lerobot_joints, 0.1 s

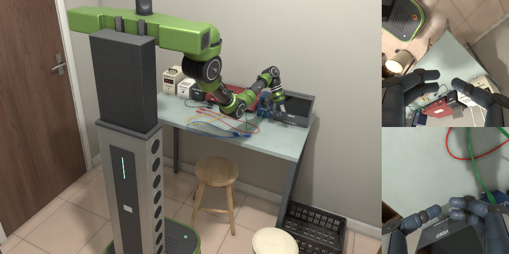R joints 15 36 72 -42 -110 -88, 631 -440 91, 6 -3 -100, 49 87 0, 12, tips 0 -15 129, 12 14 130, -12 14 131. L joints 27 4 141 6 -102 -158, 441 340 201, 19 -24 -95, 78 62 0, 18, tips 0 18 129, 12 -17 130, -12 -17 130. Torso joints 636. Base. Camera -1013 -712 1003, 76 37 -53, 45 -89 2
{"right_j1.pos": 14.9, "right_j2.pos": 36.1, "right_j3.pos": 71.6, "right_j4.pos": -42.1, "right_j5.pos": -109.7, "right_j6.pos": -88.0, "right_grip.pos": 10, "right_thumb_x.pos": 0.0, "right_thumb_y.pos": -15.0, "right_thumb_z.pos": 129.3, "right_index_x.pos": 11.5, "right_index_y.pos": 14.1, "right_index_z.pos": 130.3, "right_middle_x.pos": -11.5, "right_middle_y.pos": 14.2, "right_middle_z.pos": 130.6, "left_j1.pos": 26.5, "left_j2.pos": 3.5, "left_j3.pos": 141.2, "left_j4.pos": 5.8, "left_j5.pos": -101.5, "left_j6.pos": -157.9, "left_grip.pos": 14, "left_thumb_x.pos": 0.0, "left_thumb_y.pos": 18.1, "left_thumb_z.pos": 129.2, "left_index_x.pos": 11.5, "left_index_y.pos": -16.9, "left_index_z.pos": 130.5, "left_middle_x.pos": -11.5, "left_middle_y.pos": -16.9, "left_middle_z.pos": 130.5, "t1.pos": 636.5, "forward.pos": 0.0, "left.pos": 0.0, "turn_left.pos": 0.0}

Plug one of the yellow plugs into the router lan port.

{"right_j1.pos": 14.8, "right_j2.pos": 36.1, "right_j3.pos": 71.6, "right_j4.pos": -42.2, "right_j5.pos": -109.7, "right_j6.pos": -88.1, "right_grip.pos": 9, "right_thumb_x.pos": 0.0, "right_thumb_y.pos": -14.7, "right_thumb_z.pos": 129.3, "right_index_x.pos": 11.5, "right_index_y.pos": 14.8, "right_index_z.pos": 130.2, "right_middle_x.pos": -11.5, "right_middle_y.pos": 14.5, "right_middle_z.pos": 130.6, "left_j1.pos": 26.7, "left_j2.pos": 3.5, "left_j3.pos": 141.0, "left_j4.pos": 5.9, "left_j5.pos": -101.5, "left_j6.pos": -158.0, "left_grip.pos": 14, "left_thumb_x.pos": 0.0, "left_thumb_y.pos": 18.0, "left_thumb_z.pos": 129.3, "left_index_x.pos": 11.5, "left_index_y.pos": -16.7, "left_index_z.pos": 130.6, "left_middle_x.pos": -11.5, "left_middle_y.pos": -16.7, "left_middle_z.pos": 130.6, "t1.pos": 636.5, "forward.pos": 0.1, "left.pos": 3.7, "turn_left.pos": 0.0}
